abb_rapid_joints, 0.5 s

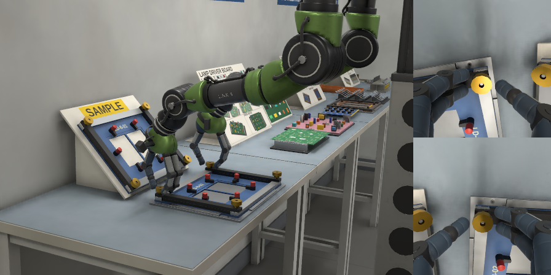R joints -16 -6 81 -8 -36 -167, 462 -119 41, 0 0 -100, -99 -15 0, 31, tips 0 -25 145, 12 24 147, -12 24 147. L joints -8 -7 83 8 -36 168, 463 159 41, 0 0 -100, 96 -26 0, 32, tips 0 25 145, 12 -24 147, -12 -24 147. Torso joints 825. Base. Camera -228 1308 468, 43 -88 -22, -89 -45 3
T_ROB_R: MoveAbsJ [-16.3,-5.5,81.4,-8.3,-36.3,-167.3], vmax, fine, tool0;
T_ROB_R: g_MoveTo 31.4;
T_ROB_R: Set_thumb [0.0,-24.6,145.1];
T_ROB_R: Set_index [11.5,23.7,146.6];
T_ROB_R: Set_middle [-11.5,24.1,146.6];
T_ROB_L: MoveAbsJ [-8.0,-6.8,82.6,7.8,-35.9,168.0], vmax, fine, tool0;
T_ROB_L: g_MoveTo 32.0;
T_ROB_L: Set_thumb [0.0,25.0,145.0];
T_ROB_L: Set_index [11.5,-24.1,146.7];
T_ROB_L: Set_middle [-11.5,-24.2,146.8];
Set_torso [825.4];
Set_base [0.0,0.0,0.0];

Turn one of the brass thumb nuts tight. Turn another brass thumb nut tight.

T_ROB_R: MoveAbsJ [-16.6,-5.5,81.5,-9.5,-36.7,-165.4], vmax, fine, tool0;
T_ROB_R: g_MoveTo 22.2;
T_ROB_R: Set_thumb [0.0,-20.6,145.1];
T_ROB_R: Set_index [11.5,18.7,146.6];
T_ROB_R: Set_middle [-11.5,19.1,146.6];
T_ROB_L: MoveAbsJ [-7.5,-6.7,82.6,9.4,-36.5,165.7], vmax, fine, tool0;
T_ROB_L: g_MoveTo 22.8;
T_ROB_L: Set_thumb [0.0,21.0,146.0];
T_ROB_L: Set_index [11.5,-19.1,146.7];
T_ROB_L: Set_middle [-11.5,-19.2,146.8];
Set_base [0.0,0.1,0.0];
